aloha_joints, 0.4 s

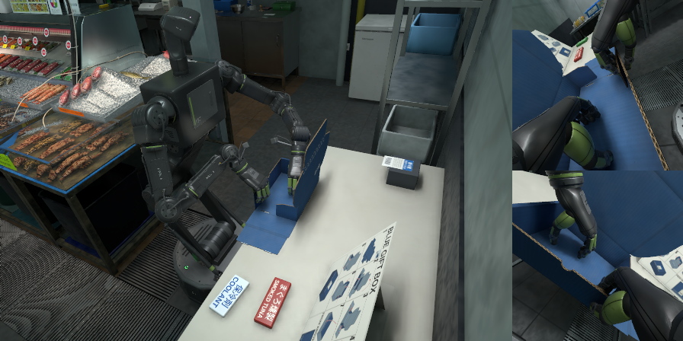R joints 19 26 -53 129 1 -95 54, 363 -71 40, 0 1 -100, 100 7 0, 4, tips 15 39 123, 21 59 126, 4 56 124, -12 54 122, -28 55 109. L joints 47 35 -65 96 71 -56 -21, 448 53 17, -4 -2 -100, -34 94 -1, 62, tips 15 -6 124, 21 -84 125, 4 -82 125, -13 -84 121, -27 -86 109. Torso joints 438. Base. Camera 849 -871 870, -42 68 -60, 88 48 -7
[0.820, 0.604, -1.132, 1.670, 1.236, -0.980, -0.366, 0.64, 0.015, -0.006, 0.124, 0.021, -0.084, 0.125, 0.004, -0.082, 0.125, -0.013, -0.084, 0.121, -0.027, -0.086, 0.109, 0.324, 0.449, -0.924, 2.256, 0.025, -1.665, 0.947, 0.04, 0.015, 0.039, 0.123, 0.021, 0.059, 0.126, 0.004, 0.056, 0.124, -0.012, 0.054, 0.122, -0.028, 0.055, 0.109, 0.438, 0.000, 0.000, 0.000]

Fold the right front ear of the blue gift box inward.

[0.820, 0.603, -1.131, 1.670, 1.235, -0.982, -0.364, 0.61, 0.015, -0.010, 0.124, 0.022, -0.084, 0.125, 0.003, -0.084, 0.126, -0.013, -0.083, 0.122, -0.027, -0.085, 0.110, 0.323, 0.450, -0.923, 2.257, 0.026, -1.664, 0.946, 0.00, 0.019, 0.054, 0.118, 0.020, 0.048, 0.122, 0.004, 0.051, 0.121, -0.012, 0.053, 0.121, -0.028, 0.055, 0.109, 0.438, 0.000, 0.000, 0.000]
